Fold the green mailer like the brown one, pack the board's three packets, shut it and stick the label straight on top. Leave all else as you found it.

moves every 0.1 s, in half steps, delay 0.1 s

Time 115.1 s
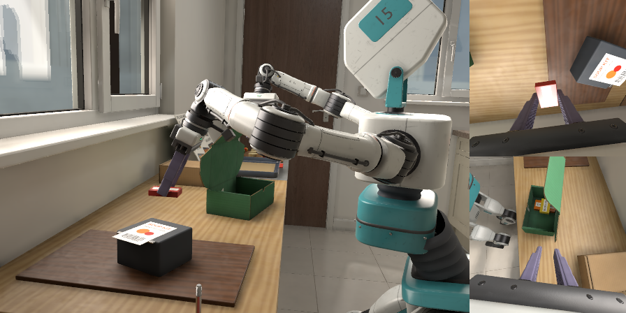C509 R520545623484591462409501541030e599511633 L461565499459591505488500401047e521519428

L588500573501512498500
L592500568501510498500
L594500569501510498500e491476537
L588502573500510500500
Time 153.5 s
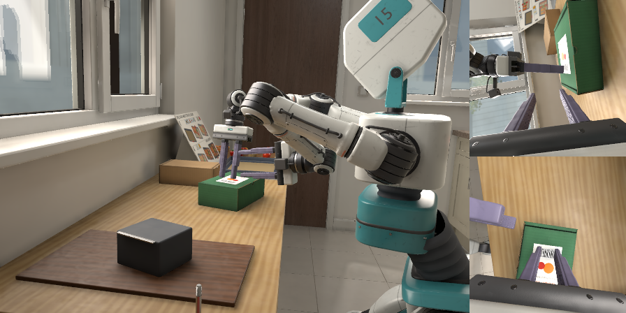C509 R498572584491598481410500544032e578512611 L508558563413514548512599493060e518508490

R546452577
R552462585
R553464586e553480547
R553464586
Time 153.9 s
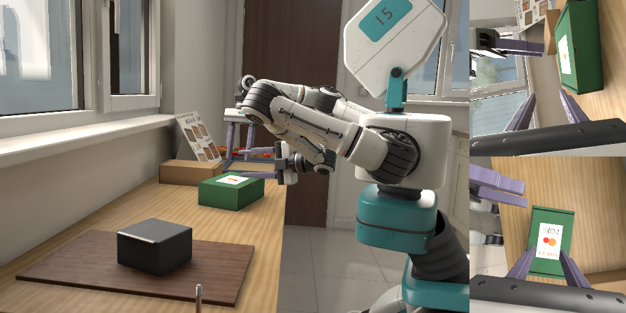C509 R507560600490598481410500544060e587507621 L508558563413514548512599493060e518508490

R552464585
R552464585
R549468580
R531478550
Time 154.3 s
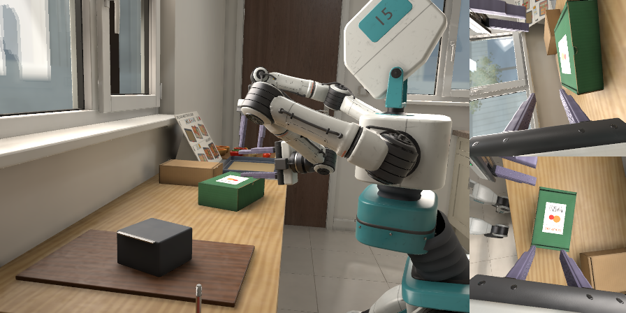C509 R519552619491598481410500544060e598504629 L508558563413514548512599493060e518508490

hold
hold
hold
R500502500
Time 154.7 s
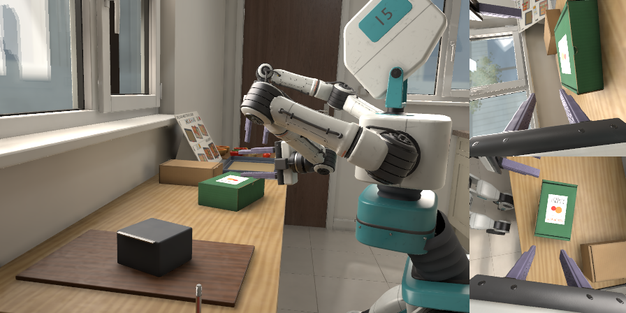C509 R523549625491598481410500544060e601504631 L508558563413514548512599493060e518508490

hold
hold
hold
hold
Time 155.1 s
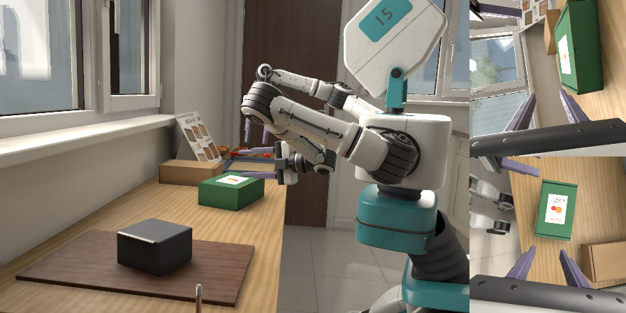C509 R523549625491598481410500544060e601504631 L508558563413514548512599493060e518508490

hold
hold
hold
hold
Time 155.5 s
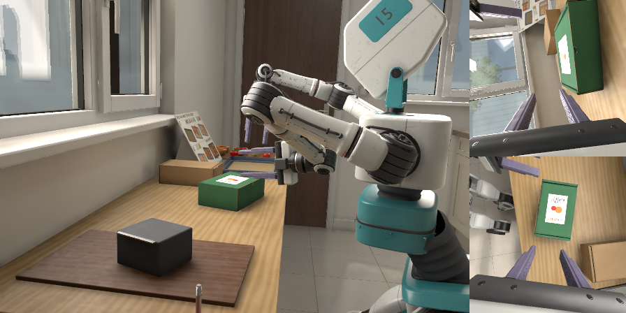C509 R523549625491598481410500544060e601504631 L508558563413514548512599493060e518508490

done
